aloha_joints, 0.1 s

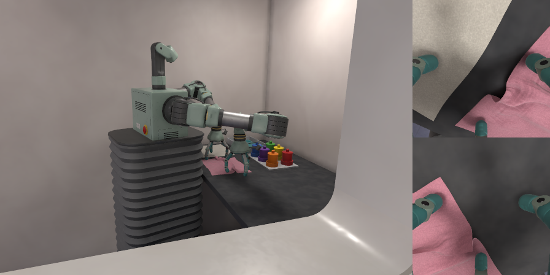R joints 83 46 -98 133 -137 109 36, 353 -209 902, -2 -9 -100, -96 -28 4, 103, tips 0 -59 147, 50 29 147, -53 31 147. L joints 100 18 -117 120 -118 82 35, 388 72 902, 2 9 -100, 74 -67 -4, 118, tips 0 66 147, 55 -32 147, -62 -36 146. Torso joints 389. Base. Camera -479 -1257 1396, 50 83 -24, 86 -52 1
[1.745, 0.312, -2.048, 2.091, -2.058, 1.435, 0.605, 0.83, 0.000, 0.066, 0.147, 0.055, -0.032, 0.147, -0.062, -0.036, 0.146, 1.444, 0.809, -1.705, 2.322, -2.389, 1.896, 0.631, 0.72, 0.000, -0.059, 0.147, 0.050, 0.029, 0.147, -0.053, 0.031, 0.147, 0.389, 0.000, 0.000, 0.000]

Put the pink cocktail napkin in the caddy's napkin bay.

[1.762, 0.312, -2.038, 2.096, -2.041, 1.446, 0.599, 0.92, 0.000, 0.075, 0.147, 0.065, -0.037, 0.147, -0.065, -0.038, 0.146, 1.462, 0.806, -1.697, 2.334, -2.376, 1.912, 0.634, 0.88, 0.000, -0.072, 0.147, 0.063, 0.037, 0.147, -0.063, 0.037, 0.147, 0.389, 0.000, 0.000, -0.001]
